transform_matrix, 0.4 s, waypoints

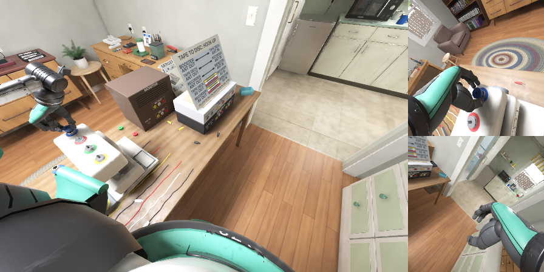R 315 -398 544, 14 -1 -99, 99 0 14, 44, tips 16 17 125, 24 76 125, 6 76 125, -10 40 66, -21 39 59. L 250 662 266, 1 0 -100, 51 -86 0, 31, tips 15 -23 124, 23 -70 125, 7 -69 125, -10 -40 66, -21 -39 59. Base. Head 20 48. Camera 94 27 643, 59 23 -77, 34 -94 -2
right matrix: -0.004 0.990 0.140 0.315 1.000 0.004 -0.005 -0.398 -0.006 0.140 -0.990 0.544; gripper: 0.044; thumb: 0.016 0.017 0.125; index: 0.024 0.076 0.125; middle: 0.006 0.076 0.125; ring: -0.010 0.040 0.066; little: -0.021 0.039 0.059
left matrix: 0.860 0.511 0.011 0.250 0.511 -0.860 0.005 0.662 0.012 0.002 -1.000 0.266; gripper: 0.031; thumb: 0.015 -0.023 0.124; index: 0.023 -0.070 0.125; middle: 0.007 -0.069 0.125; ring: -0.010 -0.040 0.066; little: -0.021 -0.039 0.059
base: 0.000 0.000 0.000
head: 0.349 0.838

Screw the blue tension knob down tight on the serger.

right matrix: -0.004 0.990 0.140 0.314 1.000 0.004 -0.005 -0.398 -0.005 0.140 -0.990 0.544; ring: -0.010 0.041 0.065
left matrix: 0.821 0.571 0.006 0.250 0.571 -0.821 0.000 0.662 0.005 0.003 -1.000 0.266; gripper: 0.021; thumb: 0.015 -0.026 0.124; index: 0.023 -0.064 0.125; middle: 0.007 -0.063 0.125
